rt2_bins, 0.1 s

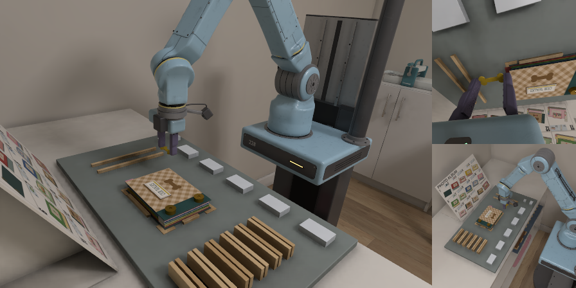R 533 -9 85, 0 -1 -100, -1 100 -1, 42. Base. Camera 902 559 410, -61 -67 -41, -76 65 6

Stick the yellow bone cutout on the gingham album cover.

0 137 147 128 128 128 128 119 128 128 128
